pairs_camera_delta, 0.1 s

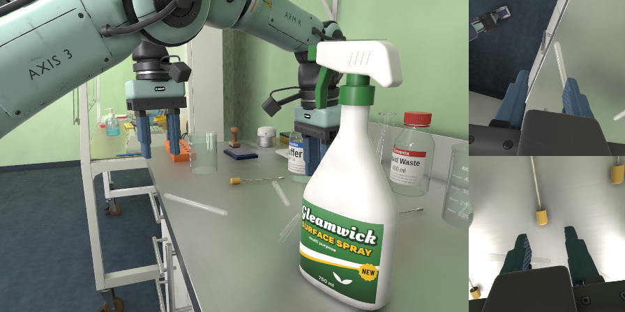R 158 30 603, 9 96 27, 36 23 -91, 42. L -135 -12 602, 4 98 19, 87 -13 48, 42. Camera 240, -1 -97 -25

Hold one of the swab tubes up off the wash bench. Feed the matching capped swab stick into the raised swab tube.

R: position x=+9 y=+10 z=+11 rotation rx=+0.1 ry=+2.0 rz=-0.1 | L: position x=+0 y=+0 z=+0 rotation rx=+0.0 ry=+0.1 rz=-0.1
